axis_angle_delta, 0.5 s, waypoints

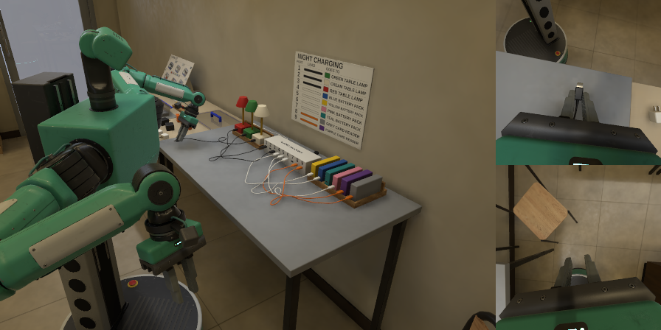R 427 -485 217, 21 -14 -97, -57 -82 0, 25. L 65 603 55, -39 -33 -86, -66 75 1, 15. Base. Camera 604 -952 723, -12 88 -45, 99 13 1

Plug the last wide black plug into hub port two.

right position: 0.0 0.0 0.0
left position: 4.0 0.6 11.6; rotation: 0.01 0.00 1.00 29.4; gripper: 0.0
